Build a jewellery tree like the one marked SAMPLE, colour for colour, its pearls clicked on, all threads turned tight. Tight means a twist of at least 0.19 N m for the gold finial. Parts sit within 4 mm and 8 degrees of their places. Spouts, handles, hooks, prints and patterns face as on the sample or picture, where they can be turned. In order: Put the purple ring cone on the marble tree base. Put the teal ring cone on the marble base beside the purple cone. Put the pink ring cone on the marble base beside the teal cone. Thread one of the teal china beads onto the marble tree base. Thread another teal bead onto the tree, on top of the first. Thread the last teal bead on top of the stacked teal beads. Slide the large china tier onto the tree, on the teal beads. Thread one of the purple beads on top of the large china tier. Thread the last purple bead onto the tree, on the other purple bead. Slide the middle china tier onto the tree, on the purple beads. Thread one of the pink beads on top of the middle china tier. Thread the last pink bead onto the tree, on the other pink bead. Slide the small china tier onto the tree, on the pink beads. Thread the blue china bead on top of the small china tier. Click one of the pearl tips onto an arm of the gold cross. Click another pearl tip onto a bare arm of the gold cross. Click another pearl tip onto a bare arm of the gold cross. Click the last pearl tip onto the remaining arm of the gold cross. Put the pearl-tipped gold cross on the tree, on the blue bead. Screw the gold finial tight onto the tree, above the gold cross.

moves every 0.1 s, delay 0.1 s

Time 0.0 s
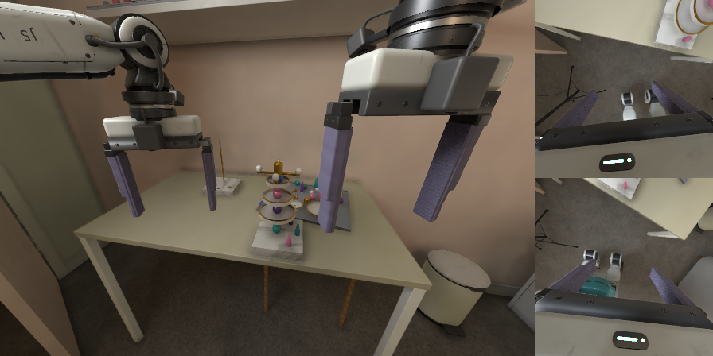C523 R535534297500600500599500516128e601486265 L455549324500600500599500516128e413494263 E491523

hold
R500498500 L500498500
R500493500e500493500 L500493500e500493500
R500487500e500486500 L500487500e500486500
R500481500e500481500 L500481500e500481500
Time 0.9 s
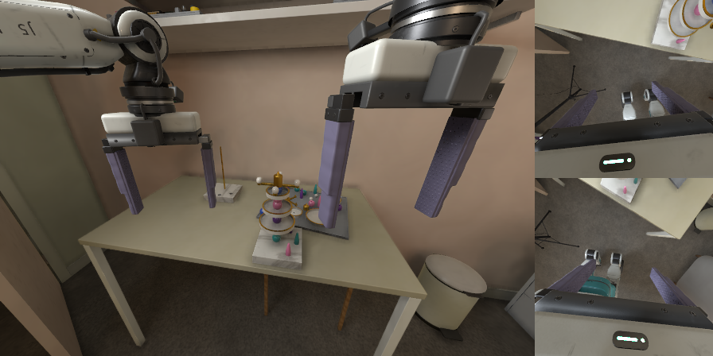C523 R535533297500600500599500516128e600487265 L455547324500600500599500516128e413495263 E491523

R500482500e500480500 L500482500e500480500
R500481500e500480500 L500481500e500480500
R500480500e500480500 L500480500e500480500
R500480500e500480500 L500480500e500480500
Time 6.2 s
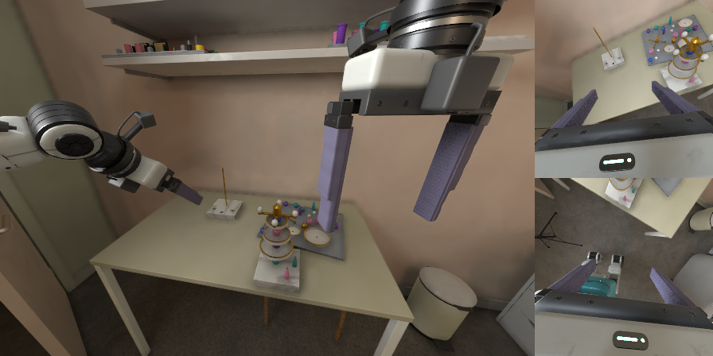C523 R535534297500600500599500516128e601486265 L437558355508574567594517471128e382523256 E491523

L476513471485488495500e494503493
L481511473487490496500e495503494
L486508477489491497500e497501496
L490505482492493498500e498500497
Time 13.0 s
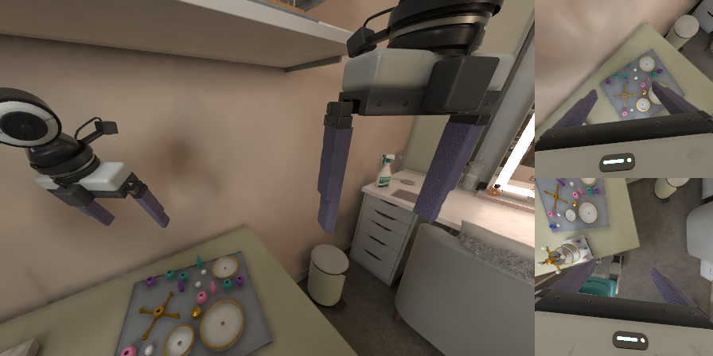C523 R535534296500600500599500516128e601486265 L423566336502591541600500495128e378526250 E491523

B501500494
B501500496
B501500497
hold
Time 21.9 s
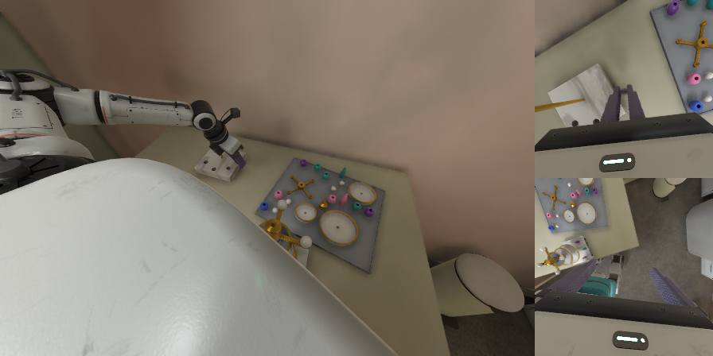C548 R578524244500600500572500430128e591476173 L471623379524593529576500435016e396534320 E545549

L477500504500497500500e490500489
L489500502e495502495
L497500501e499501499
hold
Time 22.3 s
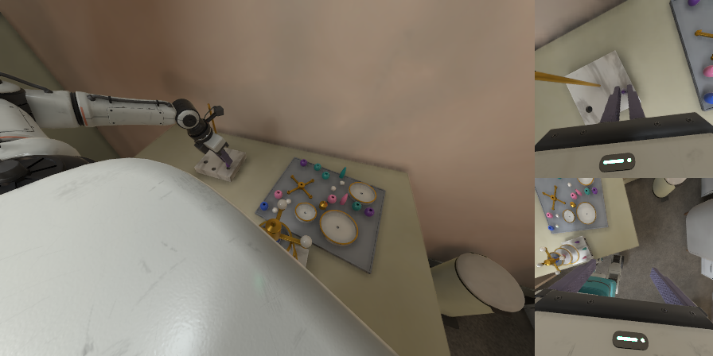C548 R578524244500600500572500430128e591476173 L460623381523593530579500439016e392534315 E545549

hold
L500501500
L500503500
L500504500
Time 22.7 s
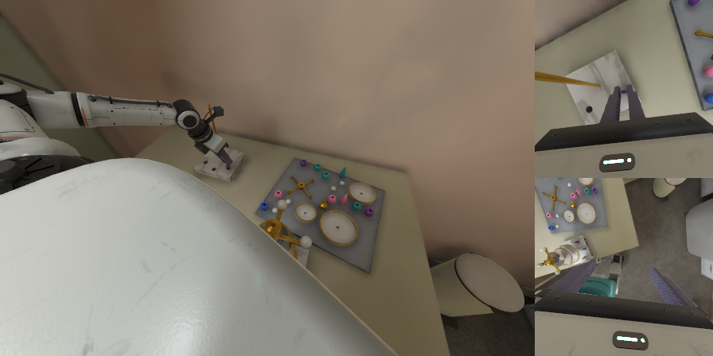C548 R578525244500600500572500430128e591476173 L460624381523593530579500439016e392534315 E545549

L500505500
L500506500
L500506500
L500505500
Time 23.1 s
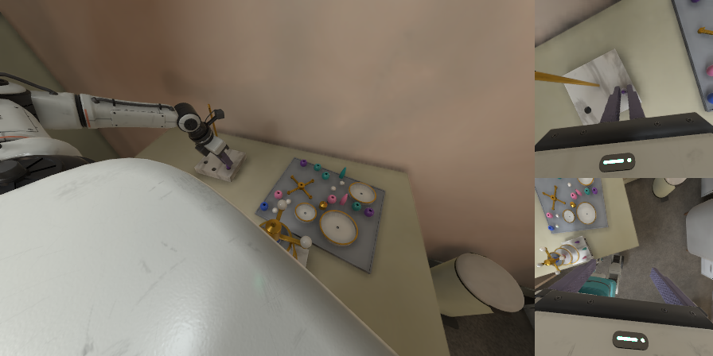C548 R578525244500600500572500430128e591476173 L460627381523593530579500439016e393534316 E545549

L500505500500499500500
L500506500
L500506500
L500505500
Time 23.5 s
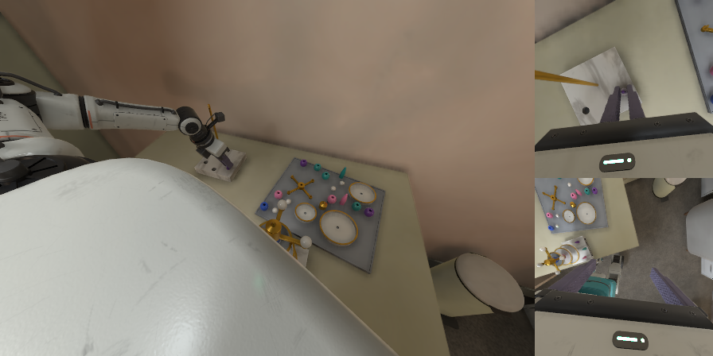C548 R578525244500600500572500430128e591476173 L460629381523593530580500440016e393534317 E545549

L500504500500500500510
hold
L500501500
hold
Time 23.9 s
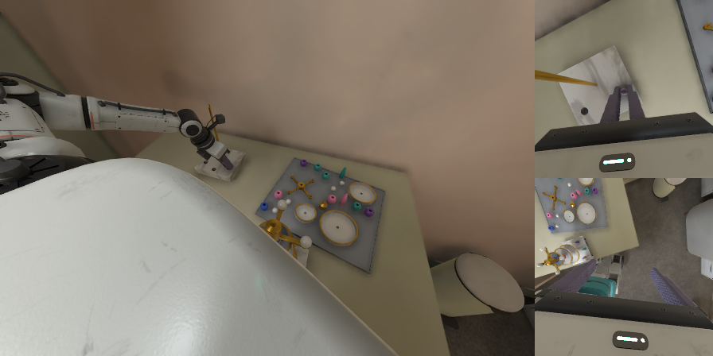C548 R578525244500600500572500430128e591476173 L460630381523593530580500440026e393534317 E545549

hold
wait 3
L498493497
L495484493
L495472487500501500500
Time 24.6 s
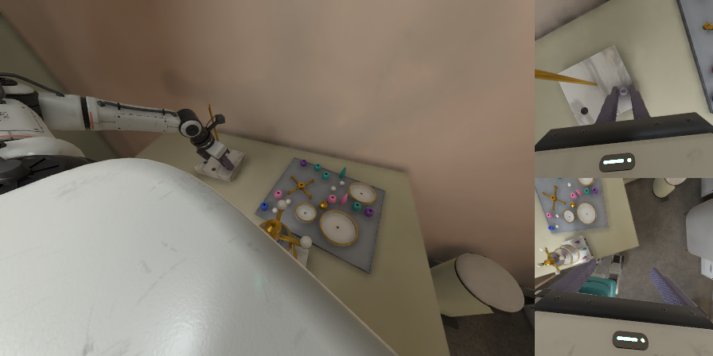C548 R578525244500600500572500430128e591476173 L460629380523593530580500440026e393534316 E545549

L500465483
L518468484500501500500
L537477488500502500500
L549489494500503500500
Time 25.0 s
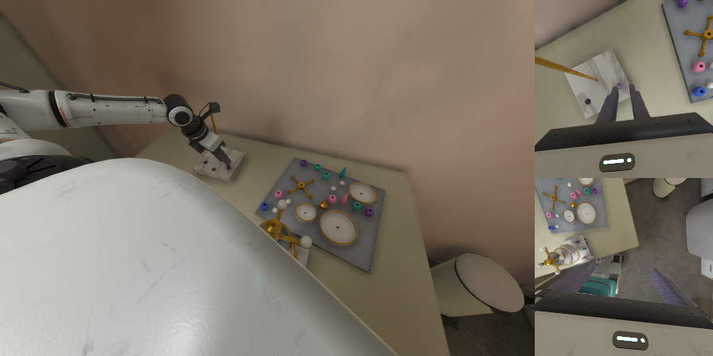C548 R578524244500600500572500430128e591476173 L462616374523593530579500439026e389532311 E545549

L552498498
L554502499499502500500
L554503500500503500500
L553504501
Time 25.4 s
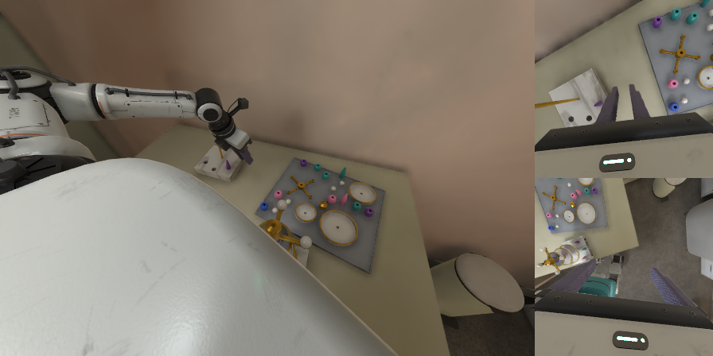C548 R578524244500600500572500430128e591476173 L484613373524593529577500436026e400535324 E545549

L553504501500502500508e542504530
L553503500500502500500
L554502501500502499500
L554503500500502499500
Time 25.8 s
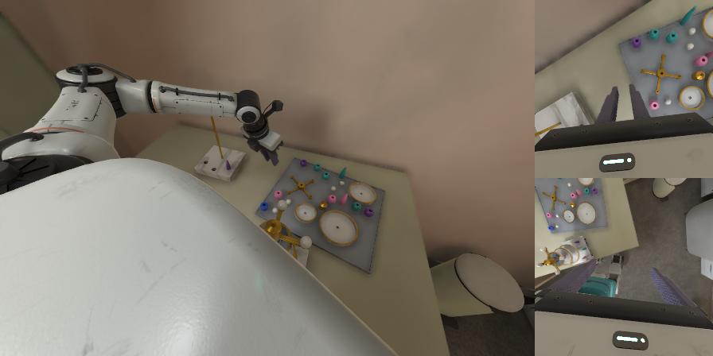C548 R578525244500600500572500430128e591476173 L507615373524593528575500434034e419538338 E545549

L553503500500503500500
L553504500
L553503501501502499500e551502508
L553503501501502499500
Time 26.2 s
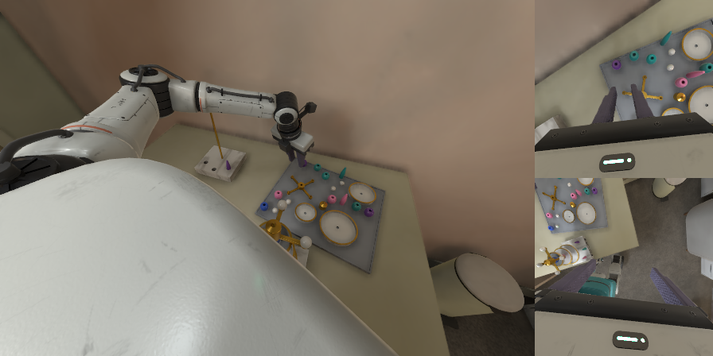C548 R578525244500600500572500430128e591476173 L531617373525593527573500431034e441541345 E545549

L553502501500503499500
L553503500
L552503500501502500500
L551503501501502500500
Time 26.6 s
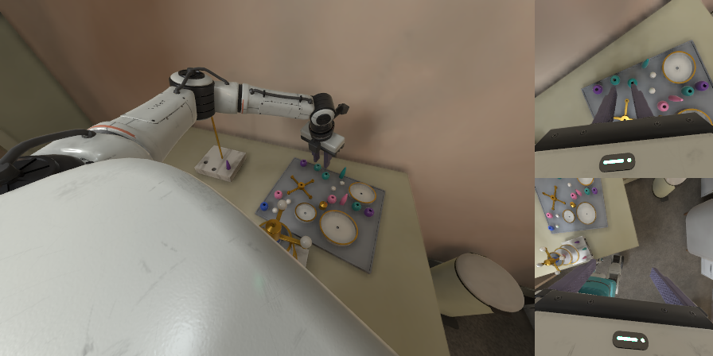C548 R578525244500600500572500430128e591476173 L555618374527593526570500429034e464542345 E545549

L546503501501502499500
L535502501
L523501501500501499500
L511500501
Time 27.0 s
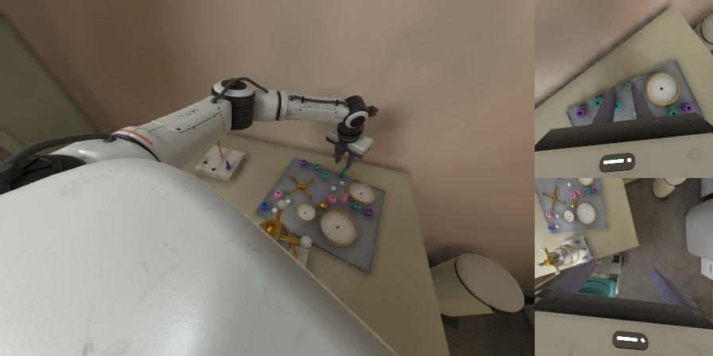C548 R578525244500600500572500430128e591476173 L576619374527593525568500427034e486545339 E545549

hold
L500500501501500500500
hold
L500501500
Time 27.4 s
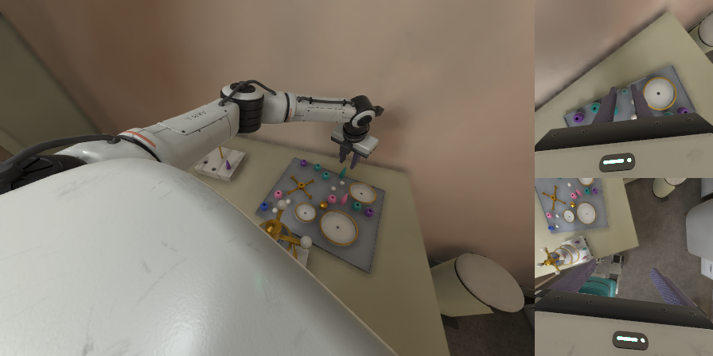C548 R578525244500600500572500430128e591476173 L577619374527593525568500427034e487545338 E545549

L500507501
L499514501e502503499
L500522500
L501526500
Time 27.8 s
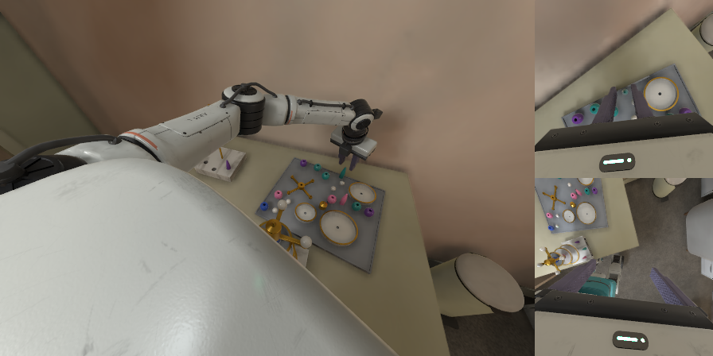C548 R578524244500600500572500430128e591476173 L577622375527593526568500427034e487546338 E545549

L500523500
L500515500500500500466
L500508500
L500504500
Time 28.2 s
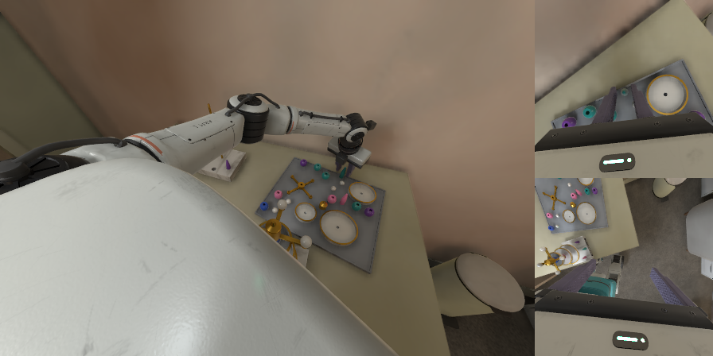C548 R578524244500600500572500430128e591476173 L577632375527593525568500427034e489551336 E545549

hold
L500501500
hold
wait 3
L499493500
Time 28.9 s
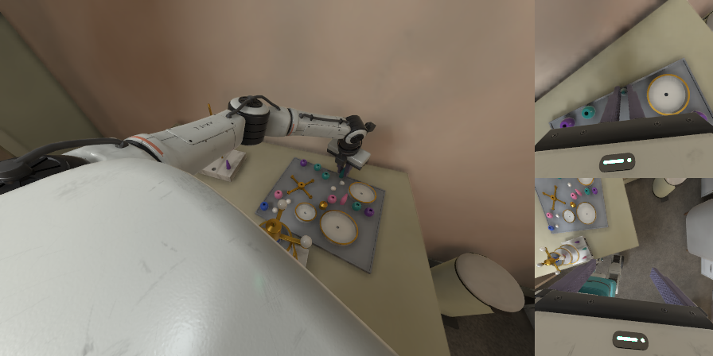C548 R578524244500600500572500430128e591476173 L577632375527593526568500427016e489551336 E545549

L494485500500499500500
L480479502500498500500
L465479502500497500500
L455482502499496500500e453485518
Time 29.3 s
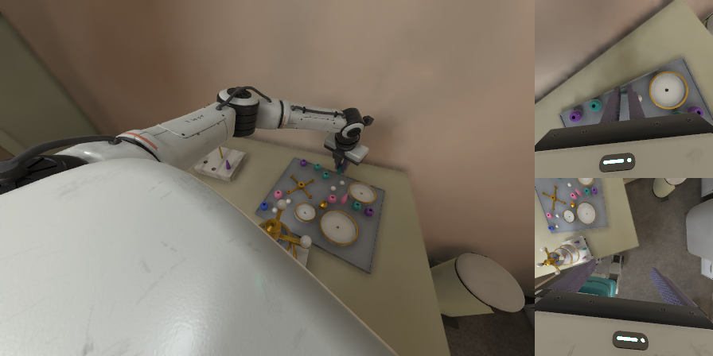C548 R578524244500600500572500430128e591476173 L571626375527593527569501428016e484548339 E545549

L449487502499495500500e451485515
L447489502499495500500
L447490503499495500500
L447491503499495501500
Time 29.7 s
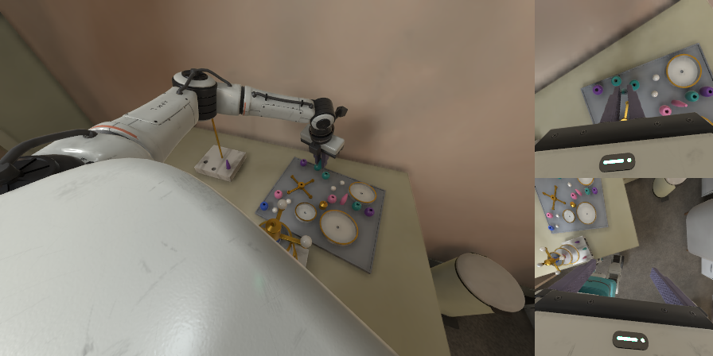C548 R578524244500600500572500430128e591476173 L549619376526592528574500433016e462542346 E545549

L447491503500495501500
L447490503500495501500
L448490503500495500500
L448491502499496500500
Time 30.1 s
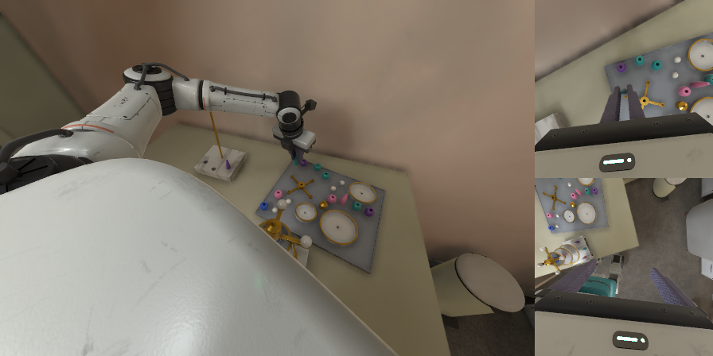C548 R578524244500600500572500430128e591476173 L526615377523592530579500439016e440539345 E545549

L447491502499496501500
L447491503500495501500
L448491503500495500500
L448491503500495500500
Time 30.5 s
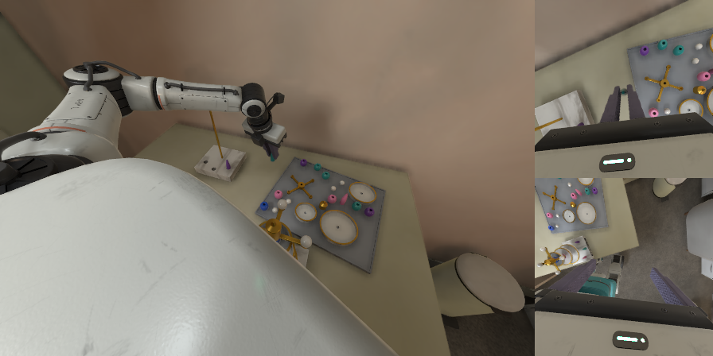C548 R578524244500600500572500430128e591476173 L503611378521592532583500444016e419537338 E545549

L448491503499495501500
L447491502499495501500
L447491502500495500500
L447494503500495500500
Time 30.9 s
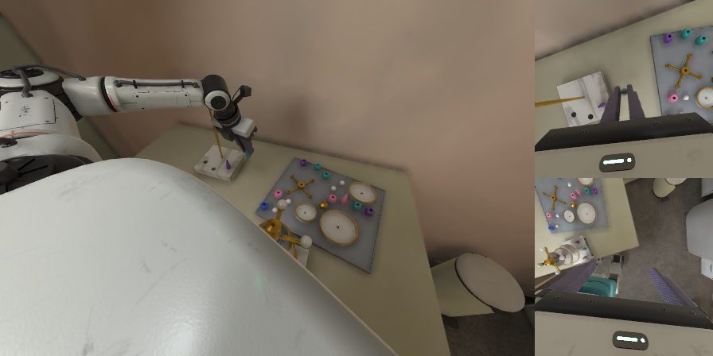C548 R578524244500600500572500430128e591476173 L479607378519593533587500451016e401535326 E545549

L448499503500495501500
L450509503500494501500e477499471
L453520502500494500500e481501474
L461529503500494500500
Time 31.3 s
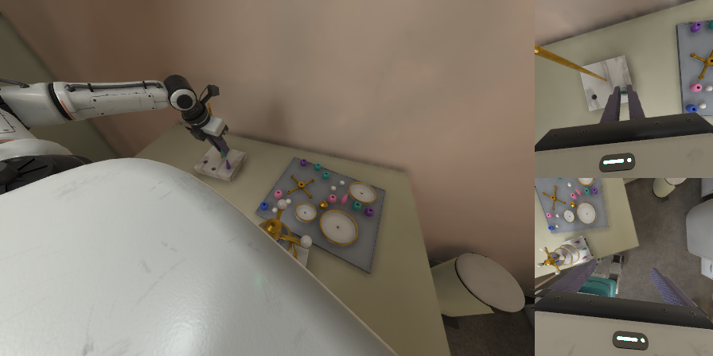C548 R578524244500600500572500430128e591476173 L457609379516593534591500458016e389533311 E545549

L470534502500495500500
L481530501500496501500
L490520500
L496510500500499500500
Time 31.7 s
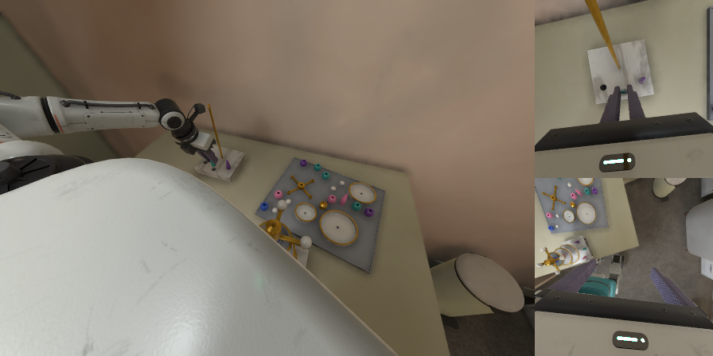C548 R578525244500600500572500430128e591476173 L445622380513593535593500464016e386533306 E545549

hold
hold
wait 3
L500502500
L500504500
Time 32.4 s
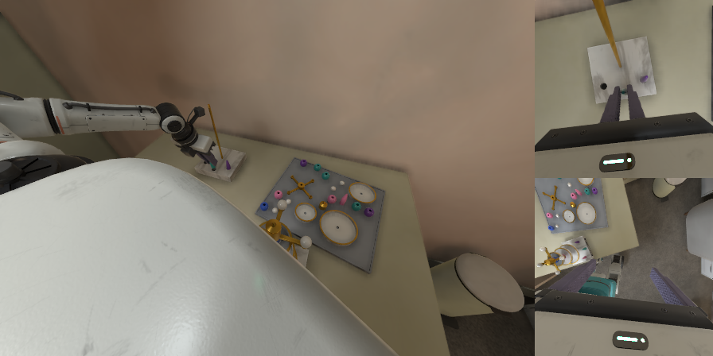C548 R578525244500600500572500430128e591476173 L445624380513593535594500465016e387533307 E545549

L500506500
L500506500
L500506500
L500506500
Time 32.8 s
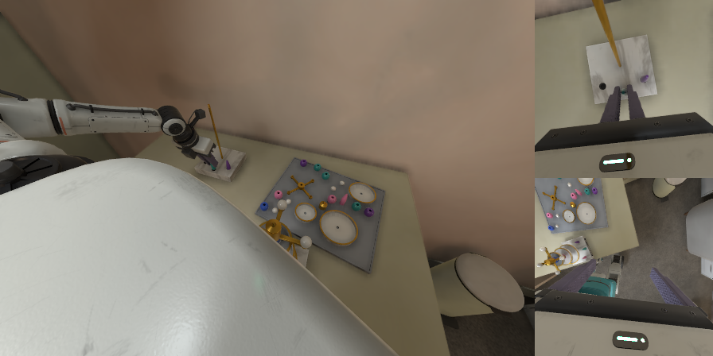C548 R578525244500600500572500430128e591476173 L445626380513593535594500465016e387533308 E545549

L500505500
L500505500
L500506500
L500506500500500500510
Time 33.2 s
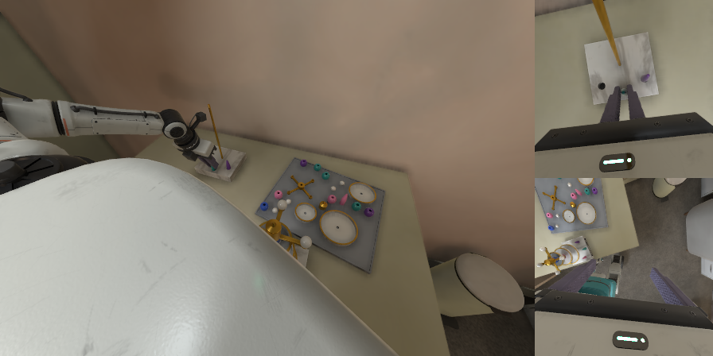C548 R578525244500600500572500430128e591476173 L445628380513593535594500465016e388533309 E545549

hold
L500501500
hold
hold
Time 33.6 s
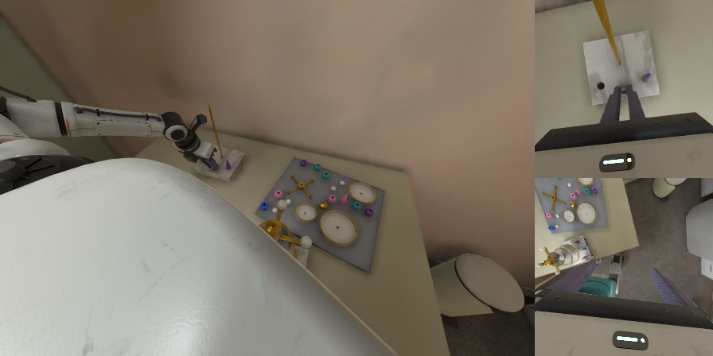C548 R578525244500600500572500430128e591476173 L445630380513593535594500465024e388533309 E545549

hold
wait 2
L499493496
L498485491
L498475485500502500500e488500479
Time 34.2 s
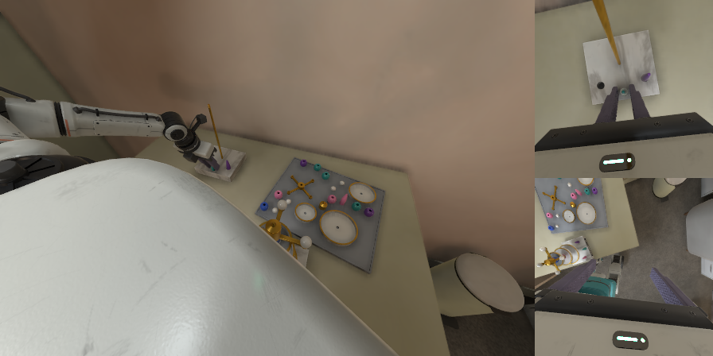C548 R578525244500600500572500430128e591476173 L445629379513593535594500465026e387533308 E545549

L502467479500504500500
L517469476500506500500
L533476476500509500500
L544487480500511500500
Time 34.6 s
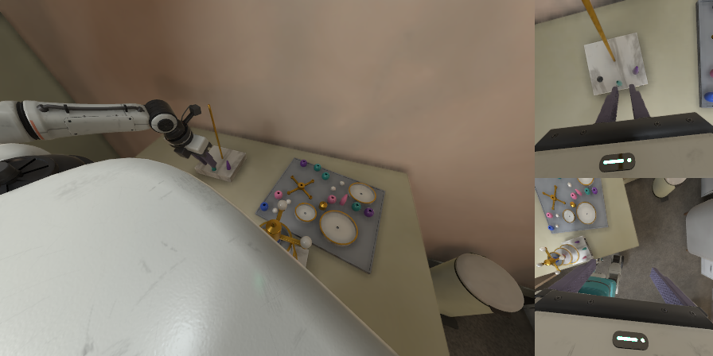C548 R578525244500600500572500430128e591477173 L447617371515593535591500460026e383532300 E545549

L550496484499511500500
L552501487499511500500
L552503488500511500500
L552503489500511500500
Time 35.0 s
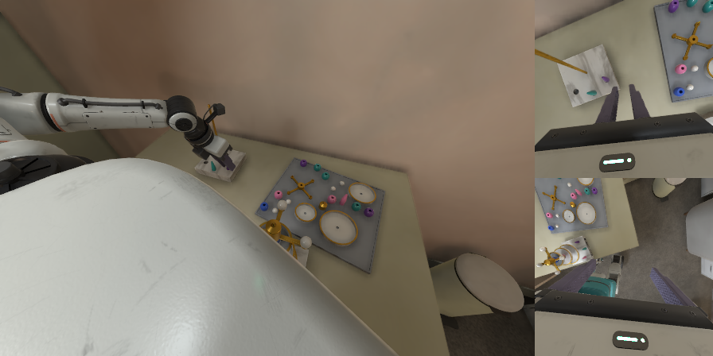C548 R578525244500600500572500430128e591477173 L468613363520593531584500445026e389533310 E545549

L552503488500511500500
L552504489500511499500
L552504488500511499508
L552503488500511500500
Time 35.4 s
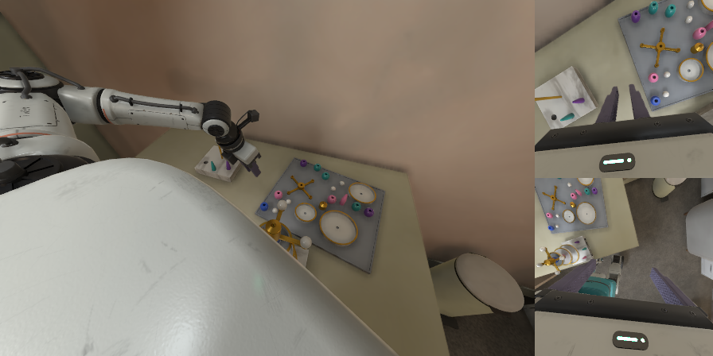C548 R578525244500600500572500430128e591477173 L494615358526593527572500430026e406537330 E545549

L552503489500511500500e541504528
L552503489500511499500
L551502489500511499500
L551503488500511500500
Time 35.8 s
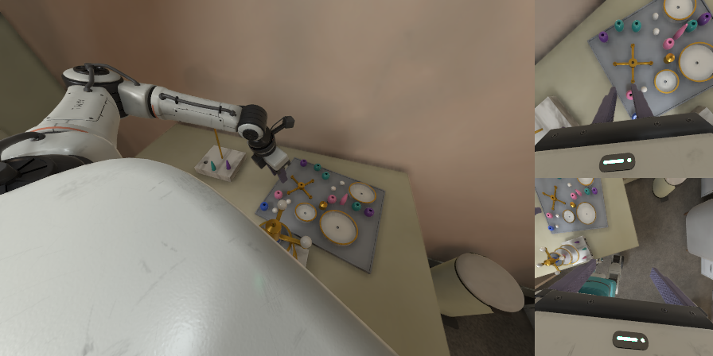C548 R578524244500600500572500430128e591476173 L514616354530593523561500421034e421538339 E545549

L552503488500511500500
L552503488500511499500
L551503488500511499500e545501507
L551503488500511500500
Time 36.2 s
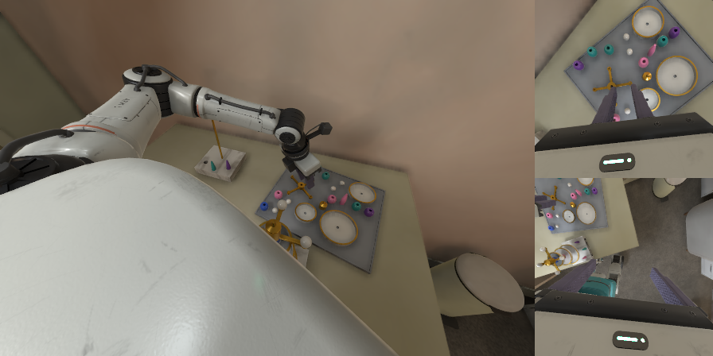C548 R578524244500600500572500430128e591476173 L537617349533593517547500411034e442540345 E545549

L551502490500511500500
L548503489500510499500
L544503490500509499500
L533501493500507499500
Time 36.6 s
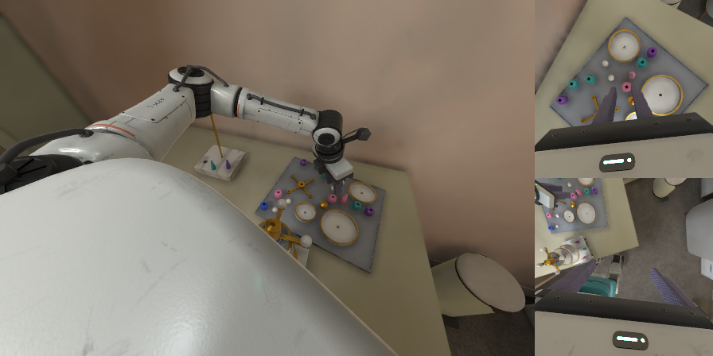C548 R578524244500600500572500430128e591476173 L562618343535593511530500405034e467542345 E545549

L522501496501505499500
L510500498
L503500499
hold
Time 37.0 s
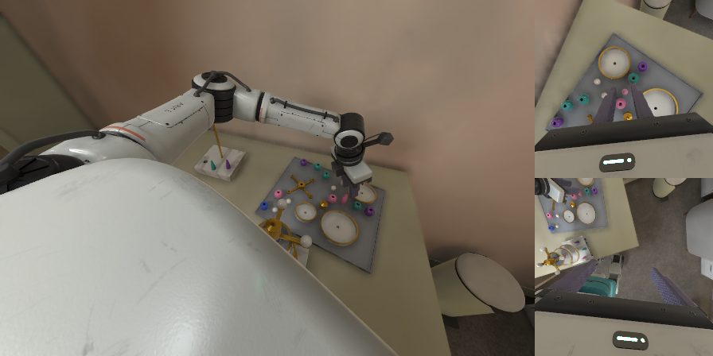C548 R578524244500600500572500430128e591476173 L570619341536593509524500403034e472542344 E545549

hold
L499507500
L499514500
L500522500
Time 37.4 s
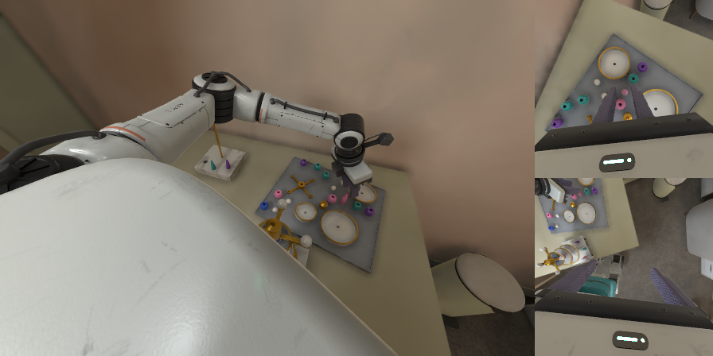C548 R578524244500600500572500430128e591476173 L570620341537593509524500403034e472543344 E545549

L500526501e505510497
L499523500e503506498
L500515501500500500466e503506498
L500509500
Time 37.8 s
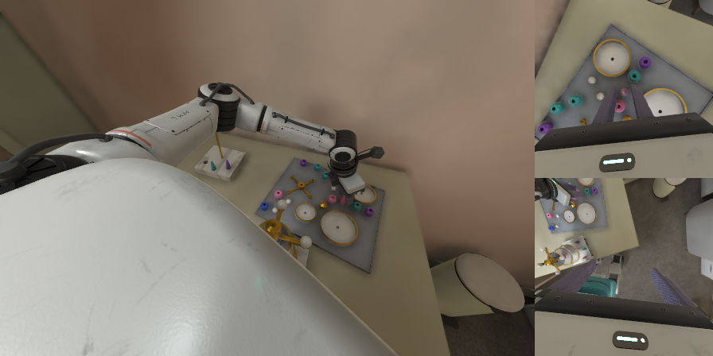C548 R578524244500600500572500430128e591476173 L570630341536593509524500403034e473547343 E545549

hold
L500501500
hold
hold
hold
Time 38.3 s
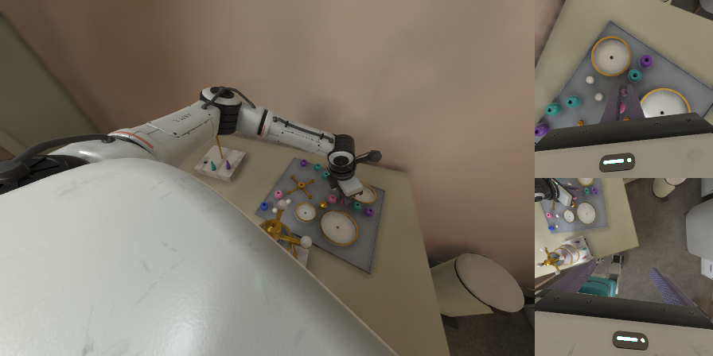C548 R578524244500600500572500430128e591476173 L570633342536593509524500403016e474549343 E545549

hold
L499492500
L496483500
L484476500500498500500
L469476499500496500500
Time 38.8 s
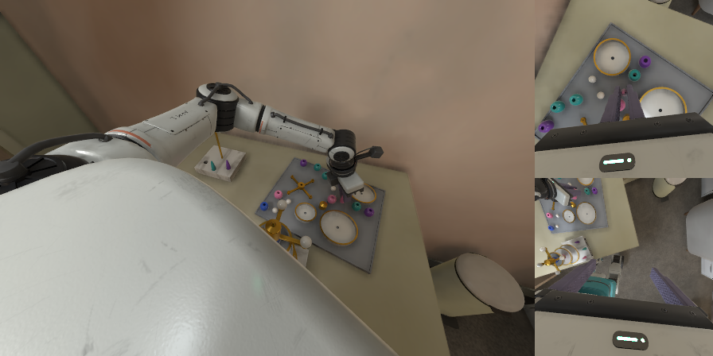C548 R578524244500600500572500430128e591476173 L568628341536593509524500403016e472547343 E545549

L457482499500495500500
L450489500499494500500e453489505
L447494501499494500500
L446495503500495501500
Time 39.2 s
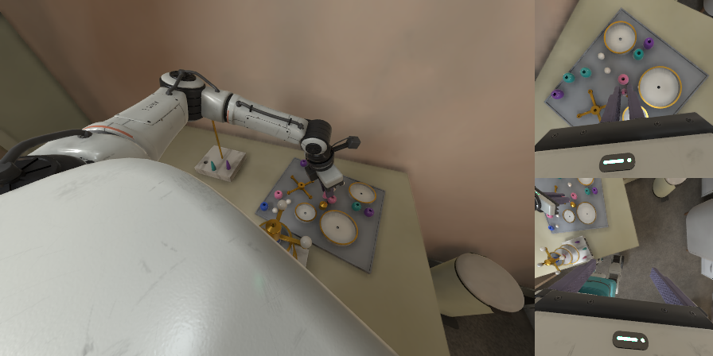C548 R578525244500600500572500430128e591477173 L549621341536592512532500405016e455543346 E545549

L446496506500495501500
L447496508500494501500
L447496510499494501500
L447496512499494501500
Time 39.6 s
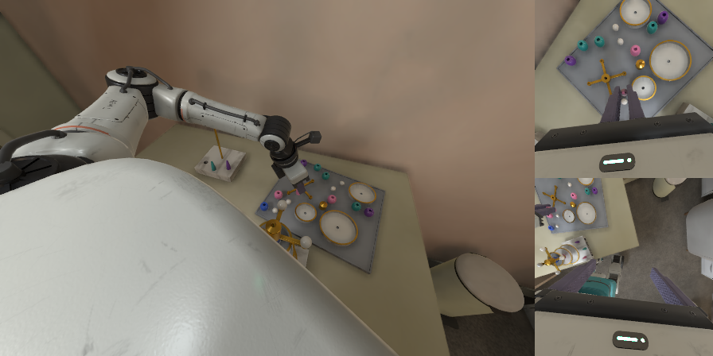C548 R578525244500600500572500430128e591477173 L525619344535593515540500408016e432540343 E545549

L448496514500494500500
L449495514500494500500
L448495514500494501500
L448496515500494501500
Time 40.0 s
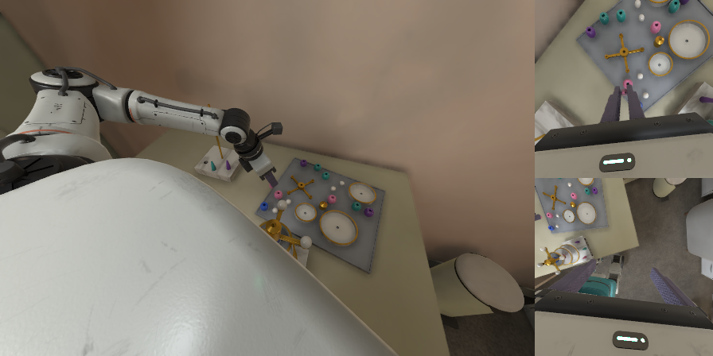C548 R578525244500600500572500430128e591477173 L502617349533593518548500413016e409537332 E545549

L449496515500494500500
L448495515500494500500e465495462
L448495515500494500500e469497460
L448495515500494501500e475498462
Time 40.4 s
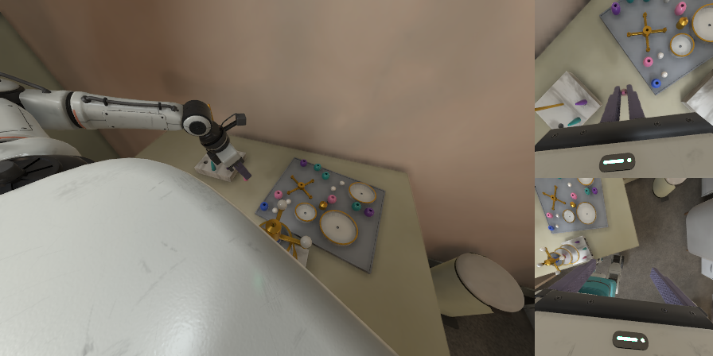C548 R578524244500600500572500430128e591476173 L479614356532593521556500417016e392534316 E545549

L449497516500494501500e481497466
L450498518500494500500e485498470
L452501523500494500500
L454505528500493501500
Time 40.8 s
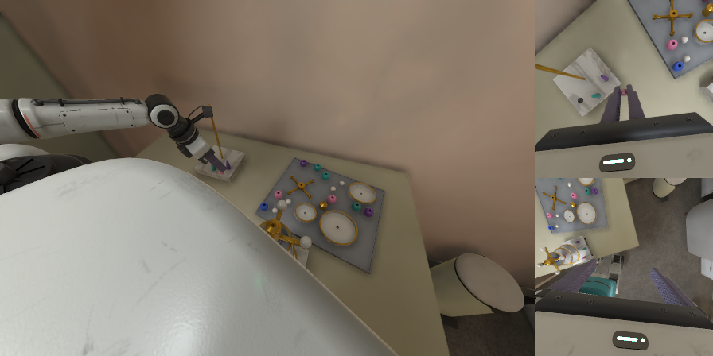C548 R578525244500600500572500430128e591477173 L457614363530593524563499423016e383533300 E545549

L459511534500493501500
L466514538500493501500e504504510
L473517540501494500500e508508519
L480517539501495500500
